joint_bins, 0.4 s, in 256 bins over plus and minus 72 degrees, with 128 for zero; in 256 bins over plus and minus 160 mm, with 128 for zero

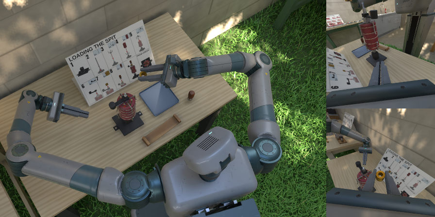R joints 78 26 -62 128 -118 70 36, 544 95 1091, 38 72 -57, 89 -46 1, 31. L joints 80 62 -106 72 -25 88 -117, 524 374 858, -30 -84 -46, -94 34 0, 4. Torso joints 653. Base. Camera -117 276 2338, 36 -16 -92, -27 -96 6

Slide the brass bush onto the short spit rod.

128 114 123 125 122 128 131 0 128 128 128 128 128 128 128 14 129 128 128 128
